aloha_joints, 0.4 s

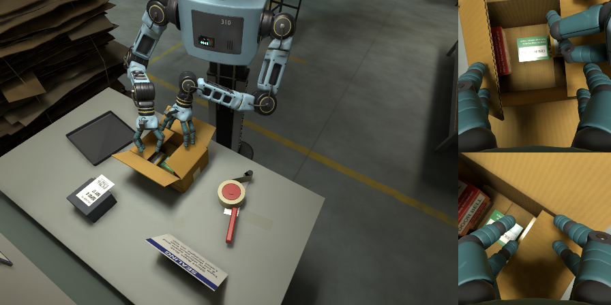R joints 6 36 -26 120 23 -74 111, 480 -175 134, 53 16 -83, 30 -95 1, 44, tips 19 -30 131, 19 30 131, -19 32 131, -19 -30 131. L joints 34 3 -63 104 16 -99 135, 412 -82 169, 37 -16 -91, -40 -92 0, 112, tips 19 66 131, 19 -66 131, -19 -69 130, -19 66 131. Torso joints 758. Base. Camera 1009 253 914, -60 -12 -79, -25 97 4
[0.586, 0.046, -1.093, 1.822, 0.272, -1.720, 2.353, 1.00, 0.019, 0.066, 0.131, 0.019, -0.066, 0.131, -0.019, -0.069, 0.130, -0.019, 0.066, 0.131, 0.103, 0.623, -0.461, 2.100, 0.407, -1.292, 1.940, 0.40, 0.019, -0.030, 0.131, 0.019, 0.030, 0.131, -0.019, 0.032, 0.131, -0.019, -0.030, 0.131, 0.758, 0.000, 0.000, 0.000]

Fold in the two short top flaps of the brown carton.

[0.558, 0.012, -1.140, 1.726, 0.227, -1.637, 2.386, 1.00, 0.019, 0.066, 0.131, 0.019, -0.066, 0.131, -0.019, -0.057, 0.134, -0.019, 0.066, 0.131, 0.099, 0.625, -0.457, 2.096, 0.414, -1.282, 1.937, 0.40, 0.019, -0.030, 0.132, 0.019, 0.030, 0.132, -0.019, 0.028, 0.131, -0.019, -0.030, 0.131, 0.758, 0.000, 0.000, 0.000]
